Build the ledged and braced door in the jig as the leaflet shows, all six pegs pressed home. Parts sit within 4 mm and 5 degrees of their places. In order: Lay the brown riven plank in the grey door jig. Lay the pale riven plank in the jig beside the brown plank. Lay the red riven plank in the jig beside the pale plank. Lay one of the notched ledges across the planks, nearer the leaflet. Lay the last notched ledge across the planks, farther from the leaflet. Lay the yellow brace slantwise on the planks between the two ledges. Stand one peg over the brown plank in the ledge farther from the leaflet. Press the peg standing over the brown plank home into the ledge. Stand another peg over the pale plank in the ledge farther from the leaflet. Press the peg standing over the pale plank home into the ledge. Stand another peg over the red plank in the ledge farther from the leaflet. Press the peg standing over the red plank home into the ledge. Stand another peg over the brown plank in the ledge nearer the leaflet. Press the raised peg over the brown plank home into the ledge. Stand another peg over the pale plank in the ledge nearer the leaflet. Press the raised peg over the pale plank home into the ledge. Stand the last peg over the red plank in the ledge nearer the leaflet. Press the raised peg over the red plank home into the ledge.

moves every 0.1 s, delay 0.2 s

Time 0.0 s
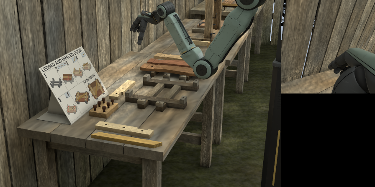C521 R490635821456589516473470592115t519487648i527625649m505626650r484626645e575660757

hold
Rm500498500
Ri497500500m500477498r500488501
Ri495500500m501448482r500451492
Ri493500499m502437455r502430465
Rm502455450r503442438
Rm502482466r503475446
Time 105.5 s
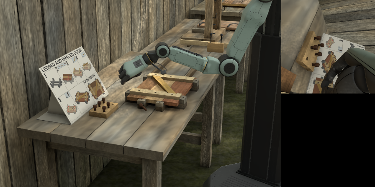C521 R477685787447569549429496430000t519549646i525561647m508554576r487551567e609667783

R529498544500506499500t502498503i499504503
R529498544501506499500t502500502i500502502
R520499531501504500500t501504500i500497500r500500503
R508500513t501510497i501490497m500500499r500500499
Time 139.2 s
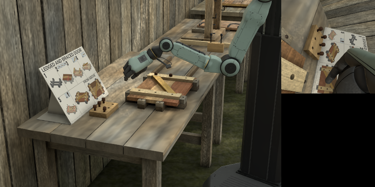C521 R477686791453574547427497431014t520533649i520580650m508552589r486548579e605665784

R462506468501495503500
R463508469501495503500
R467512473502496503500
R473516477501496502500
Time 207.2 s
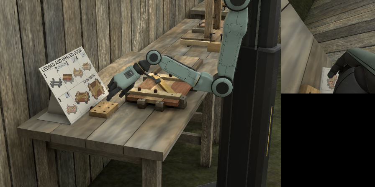C521 R460690739452583529439492421042t519514649i519599650m508553589r487548580e582671732

R468509525496489494500
R471509522496490495500
R474510520497490495500
R476510518498491495500
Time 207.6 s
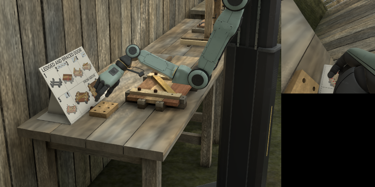C521 R447694748456588516452492412042t519514649i519599650m508553589r487548580e559663743

R478511515498493496500
R484511512498495497500
R491511508499496498500
R496507504
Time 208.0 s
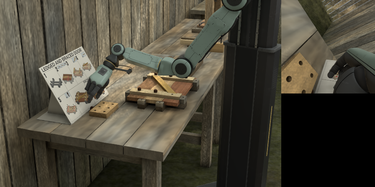C521 R436700756461592506464491407042t519514649i519599650m508553589r487548580e544652751

hold
R500499499500500500500
hold
R500501500
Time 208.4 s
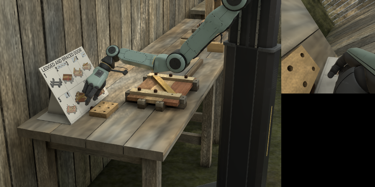C521 R435702757462592505466491406042t519514649i519599650m508553589r487548580e542650752

R500505501
R500510501
R500514500
R500515500
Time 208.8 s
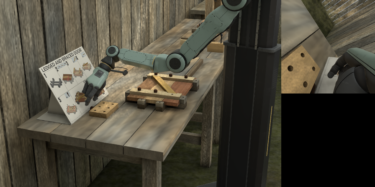C521 R434703757462592505466491406042t519514649i519599650m508553589r487548580e542650752

R499514499
R498512497
R497508492
R497503489
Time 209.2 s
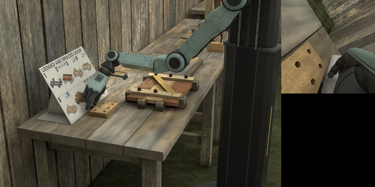C521 R434710757462592505466491406042t519514649i519599650m508553589r487548580e541649752

R496500487
R496499487
R496499488
R495500488
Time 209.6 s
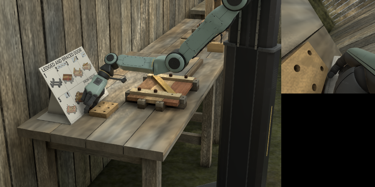C521 R432711751462592505466491406042t519514649i519599650m508553589r487548580e540650750

R495500488
R496500488
R496500488
R496499489
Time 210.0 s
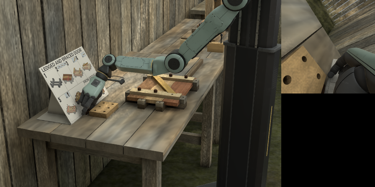C521 R430711746462592505466491406042t519514649i519599650m508553589r487548580e539649748

R498499494
hold
hold
hold
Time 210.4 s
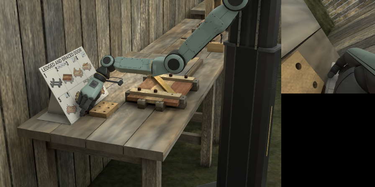C521 R429711743462592505466491406042t519514649i519599650m508553589r487548580e539649746

R498500495
R496500489
R494500485
R494500484
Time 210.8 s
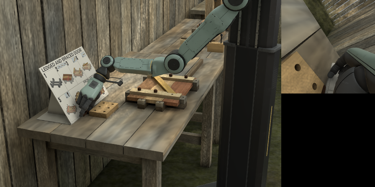C521 R428711740462592505466491406042t519514649i519599650m508553589r487548580e538649745

R494499484
R494499483
R494500483
R494500483
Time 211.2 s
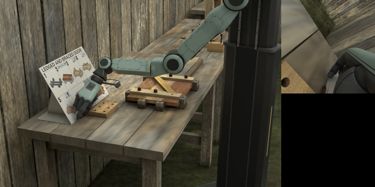C521 R426711733462592505466491406042t519514649i519599650m508553589r487548580e536648742

R494499484
R494500484
R494500483
R494500484
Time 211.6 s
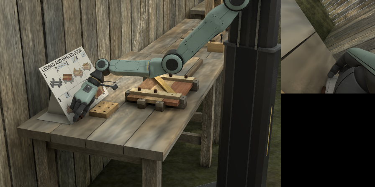C521 R423711726462592505466491406042t519514649i519599650m508553589r487548580e534647739

R495500485
R496499488
R498499494
hold
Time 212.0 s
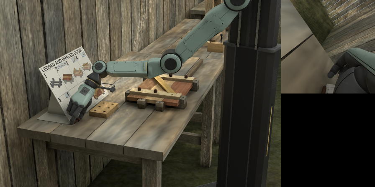C521 R420711719462592505466491406042t519514649i519599650m508553589r487548580e532646736

R500500500
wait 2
R501497501
R501493502
R497490501
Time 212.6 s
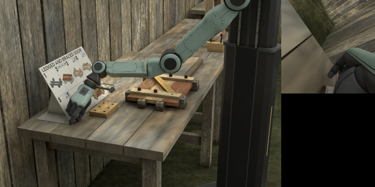C521 R420711719462592505466491406042t519514649i519599650m508553589r487548580e532646736

R493489498
R489492493
R487497490
R489500492
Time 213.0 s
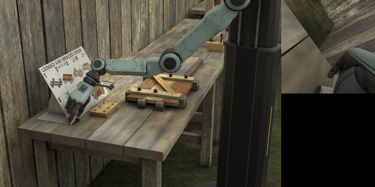C521 R418707718462592505466491406042t519514649i519599650m508553589r487548580e530643736

R495502494
R500504496
R502505498
R503505499
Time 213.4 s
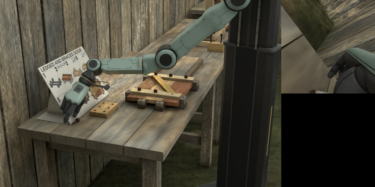C521 R415707715462592505466491406043t520514649i519599650m508553589r487548580e527640735

R504503498
R506501497
R507500497
R508501497
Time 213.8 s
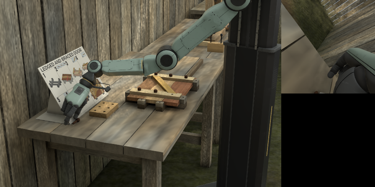C521 R416709714462592505466491406043t519514649i519599650m508553589r487548580e529642734

R508502496t502499499
R507502496
R506502497
R504501498t503500500
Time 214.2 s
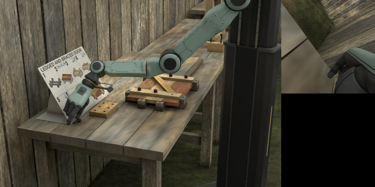C521 R420709713462592505466491406043t518513648i519599650m508553589r487548580e532646733

R502500499
hold
Rt502500501
R500499500
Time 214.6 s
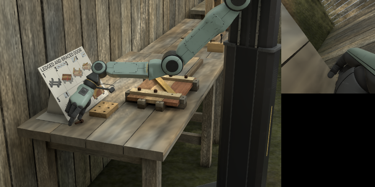C521 R421709712462592505466491406043t520513648i519599650m508553589r487548580e534647733

R500492500
R500485500500502499500t500502500i500498500
R500481501499507497500t499506500i500495500
R500482502498512494500t498509500i500492500
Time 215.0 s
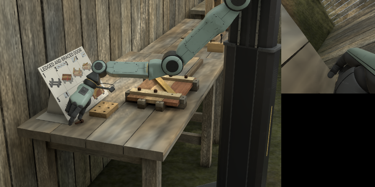C521 R421705712463593506465492407043t521514649i519598650m508553589r487548580e534648733

R500487502497514493500t499510500i500490500
R500492502496516493500t499511500i500489500
R500497503496516492500t500510500i501489500
R500498503495516492500t500504500i500495500
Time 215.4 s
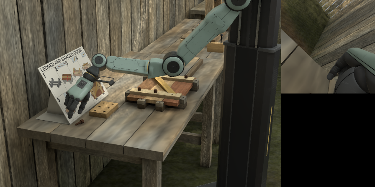C521 R421700713472596508448492415028t519523649i520589650m508553589r487548580e535648732

R500498503495517493500t500503500i500496500
R500500504495517494500t500502499i500497499
R500500504494516494500t501510497i502488497m500500498r500500498
R501500504493516495500t500502500i500499500m500500501r500501500
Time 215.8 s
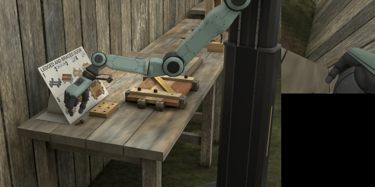C521 R422699715486599506427494432017t519530649i520581650m508553589r487548580e535648731

R501499504493516495500t501506499i501495499m500500499r500500499
R501500504493516495500t500496501i499505501m500500501r500500501
R501499504493516496500t500497501i499504501
R502500504493516496500
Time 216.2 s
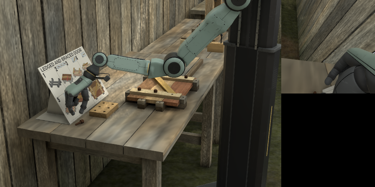C521 R423699716495600498412494453008t520537648i521575649m508552588r487549579e536649732

R502500505492516497500
R502500505492517498500
R502500505492517498500
R503501504492516498500
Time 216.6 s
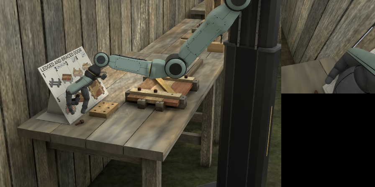C521 R423699718498599486403495477014t519533649i520579650m508553589r487548579e539651732

R503501504492516499500
R503500504492516499500
R504501505492516500500
R503500505491516501500
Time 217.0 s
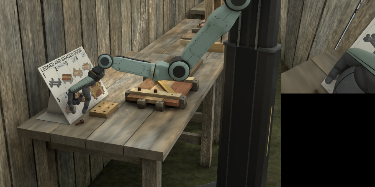C521 R424699719496597474400497503014t519533649i520579650m508553589r487548579e543655732

R504501504491516501500
R503501504492517502500
R504502504492517502500
R504501503492516503500
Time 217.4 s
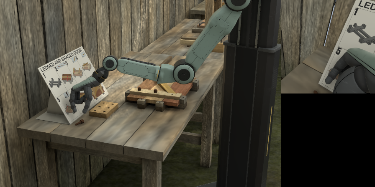C521 R426699721487592463404498529014t519533649i520579650m508553589r487548579e549659731

R504503503492516503500
R505505503493516503500
R504507502494515504500
R504510502494514504500
